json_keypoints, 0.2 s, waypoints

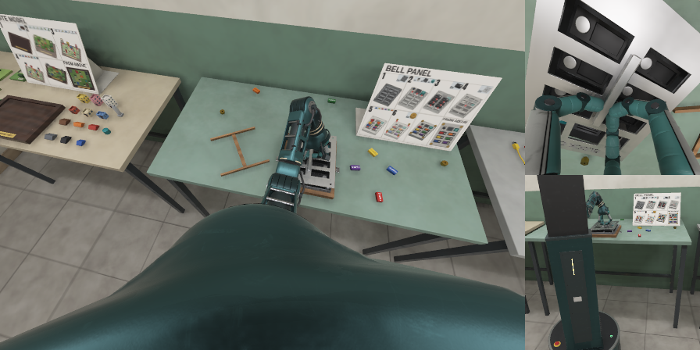R 510 -243 913, 0 3 -100, 36 93 3, 6, tips 0 -22 137, 3 2 135, -7 4 135. Base. Head -7 62. Camera 95 -7 1571, 47 -5 -88, -12 -99 0
{"arm": {"points": [509.1, -247.2, 1032.6, 505.0, -255.6, 912.2, 514.3, -231.2, 913.1], "thumb": [0.0, -22.1, 136.6], "index": [3.2, 1.9, 135.2], "middle": [-7.3, 4.2, 134.8]}, "base": [0.0, 0.0, 0.000], "head": [-0.117, 1.083]}

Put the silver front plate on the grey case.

{"arm": {"points": [508.4, -248.9, 1018.5, 506.0, -252.7, 898.2, 513.2, -234.1, 899.1], "thumb": [0.0, -0.6, 119.2], "index": [-10.0, -8.8, 121.8], "middle": [12.1, -6.5, 113.9]}, "base": [0.2, 0.0, 0.001]}
